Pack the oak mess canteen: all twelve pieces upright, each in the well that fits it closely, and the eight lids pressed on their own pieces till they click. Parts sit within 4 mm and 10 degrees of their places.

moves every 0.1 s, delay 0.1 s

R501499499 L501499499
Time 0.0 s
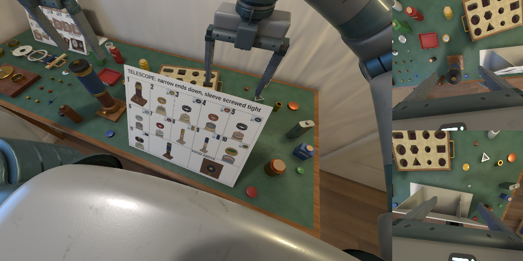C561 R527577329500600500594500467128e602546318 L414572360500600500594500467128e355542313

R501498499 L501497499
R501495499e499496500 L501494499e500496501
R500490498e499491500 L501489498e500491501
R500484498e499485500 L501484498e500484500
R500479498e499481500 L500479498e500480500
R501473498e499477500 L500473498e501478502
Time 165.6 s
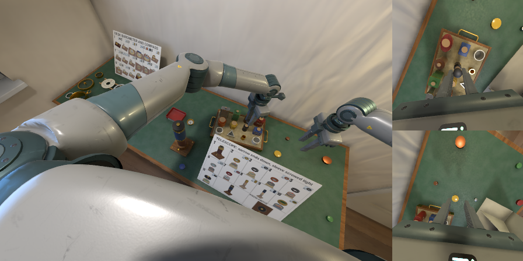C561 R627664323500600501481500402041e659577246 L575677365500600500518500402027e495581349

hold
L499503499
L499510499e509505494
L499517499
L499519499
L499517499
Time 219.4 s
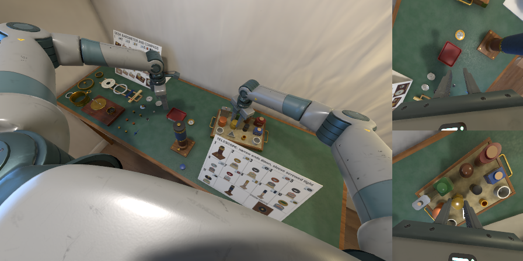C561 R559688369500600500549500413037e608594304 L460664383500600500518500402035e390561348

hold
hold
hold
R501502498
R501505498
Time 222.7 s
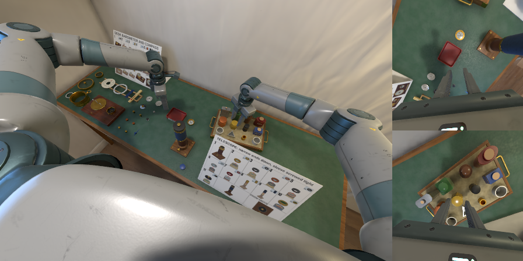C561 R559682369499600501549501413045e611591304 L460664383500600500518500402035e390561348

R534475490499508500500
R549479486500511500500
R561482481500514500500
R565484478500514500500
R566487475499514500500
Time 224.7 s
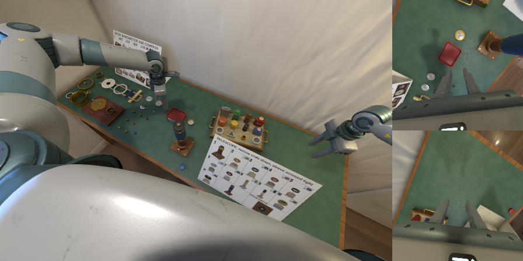C561 R637664313500600501484501401051e663573235 L459664383500600500518500402035e389561349

R494506429500512501500
R488508430499512501500
R483510431499512500500
R478511432499512500500
R475513434500512500500
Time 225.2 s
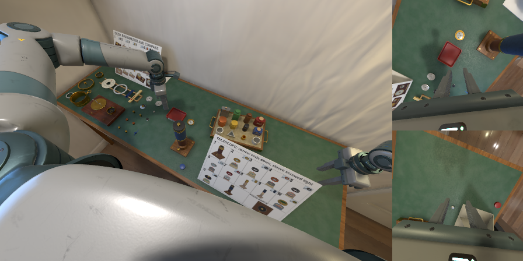C561 R636667285500600501467501406051e665567212 L459664384500600500518500402035e389561349

R472515435500512501500
R469517437500512501500
R467519439500512501500
R465523442500512500500
R465527444500513500500
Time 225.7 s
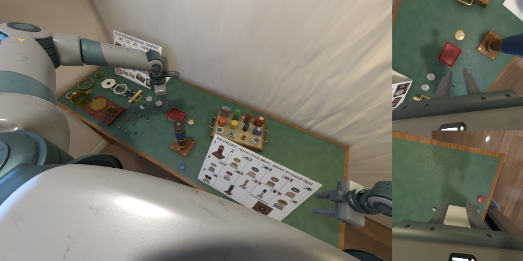C561 R626673261500600501453501412051e664562196 L459664384500600500518500402035e390561350

R466534448499513500500
R469539454500512501500
R475542465500509501500
R483541477500506501500e497528513
R490534487e498524514
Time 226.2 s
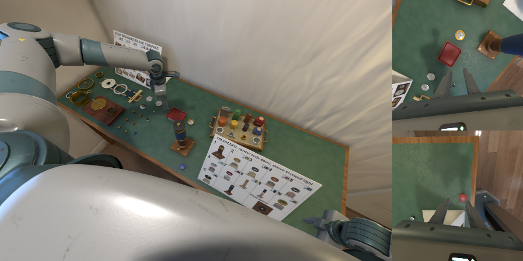C561 R612688239500600501437501422051e663568194 L460664384500600500518500402035e390561350

R496525494
R498514498500501500500
R499507499
hold
hold
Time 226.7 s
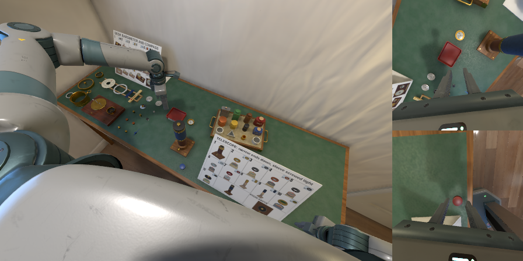C561 R609698235500600501434500424051e662575198 L459664384500600500518500402035e390561349

hold
R500499499
hold
hold
R499499500
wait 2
R499504500
R499509500
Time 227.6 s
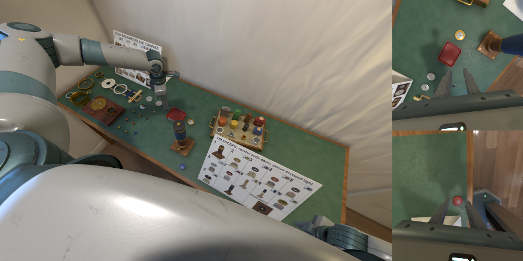C561 R609698236500600501434500425051e662575198 L459664384500600500518500402035e390561350

R499514500
R500516499
R499514499
R499510500
hold
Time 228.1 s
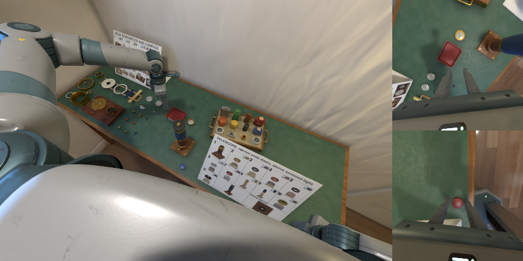C561 R609704236500600501434500425051e661579200 L459664384500600500518500402035e390561350

hold
hold
R500500499500500500460
R500500499500500500460
R499500499500500500460
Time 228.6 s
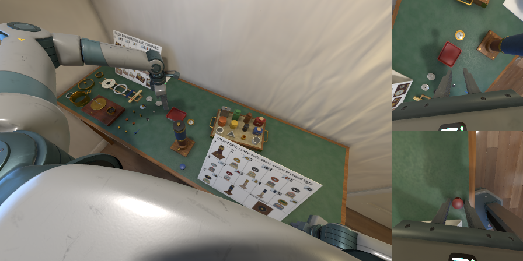C561 R609705236500600501434500425033e661580201 L460664384500600500518500402035e390561350

R499499499500500500490
R499499499500500500490
R500499499500500500490
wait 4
R499492499
R499482499
R500465500
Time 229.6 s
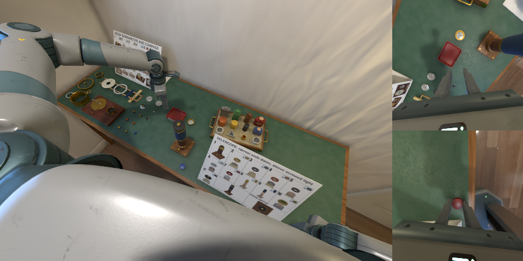C561 R609705236499600500434500425034e661580200 L459664384500600500518500402035e390561349

R501451503
R505441510
R510438519
R516441530
R520446539
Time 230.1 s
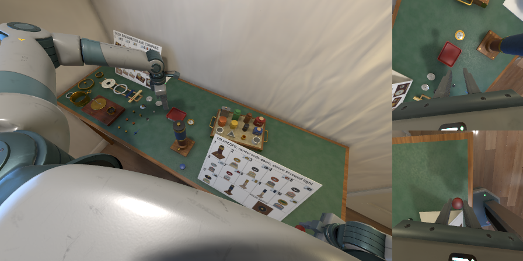C560 R611686239500600501434500425034e663567194 L459664384500600500518500402035e390561350

R523454548
R525461554
R524468559
R523474563e506508533
R520479565
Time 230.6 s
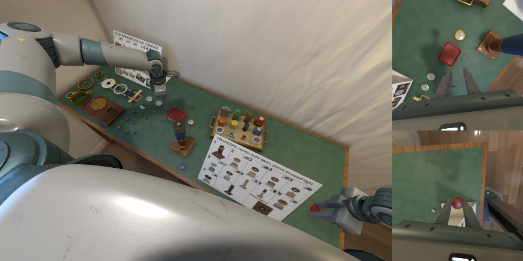C561 R620667258499600500434500425034e664561195 L460664384500600500518500402035e390561350

R518482567
R514486569
R511489570
R507492571
R503494571e496516562
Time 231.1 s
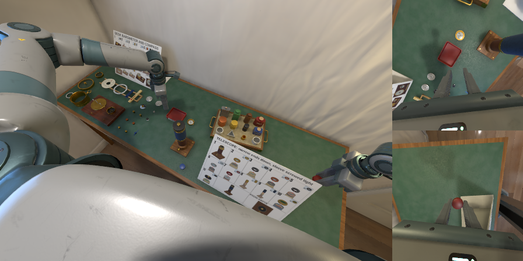C561 R628661286499600500434499425034e666567214 L459664384500600500518500402035e390561349

R498496571e493515564
R494498571e489514567
R490500570
R486501569
R482503568
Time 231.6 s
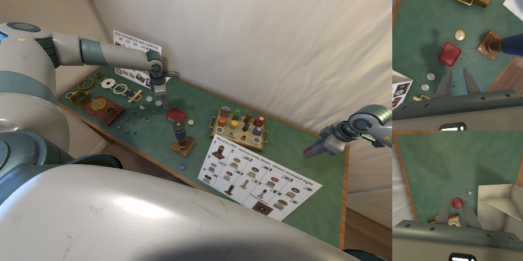C561 R627660315499600500434499425034e662574240 L459664383500600500518500402035e389561349

R478504567
R474506566
R471507565
R467508563
R465509561
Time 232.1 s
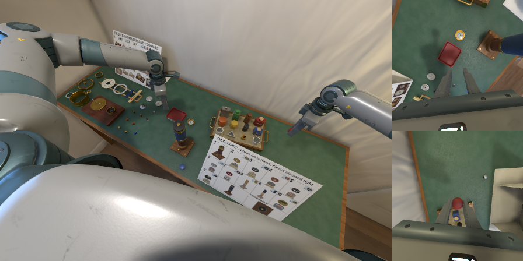C561 R619662340499600500434499425034e652579266 L459664383500600500518500402035e389561349

R462510559
R462511555
R464511548
R470511539
R480511525
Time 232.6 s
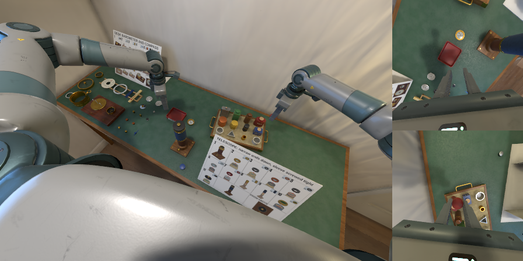C561 R603667367499600499434499425034e634583289 L459664383500600500518500402035e389561348

R489511513
R497509504
R499506500
hold
hold
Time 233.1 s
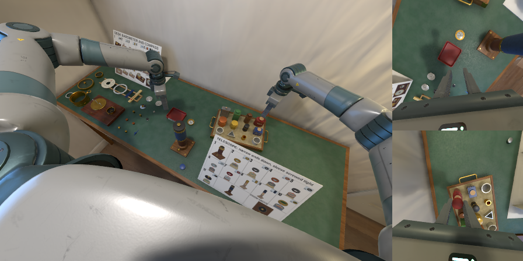C561 R598671374499600500434500425034e627586295 L459664383500600500518500402035e390561348

hold
hold
R500509499
R499518499
R499525499
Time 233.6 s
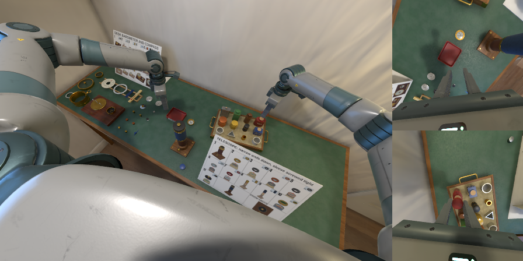C561 R598673374499600500434500425034e626586295 L459664383500600500518500402035e390561348

R500525499
R500519499
R500514498
R500509498
R501507498
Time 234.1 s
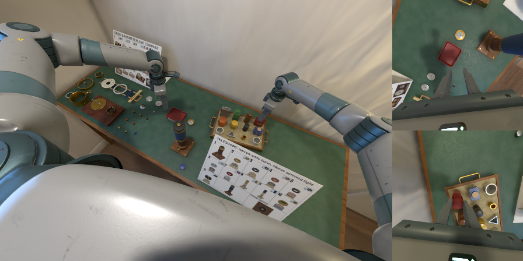C561 R597681374499600500434500425034e623591295 L459664383500600500518500402035e390561348

R501504499
hold
hold
hold
hold
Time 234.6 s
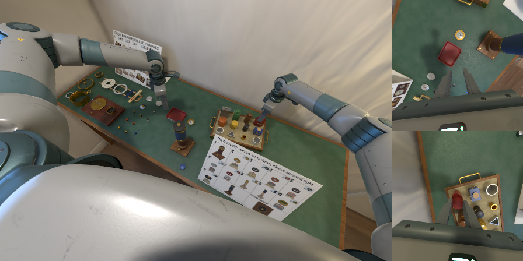C561 R598683374500600500434500425034e623592296 L460664383500600500518500402035e390561349

hold
R500501498
R500505498
R500507498
R500507499
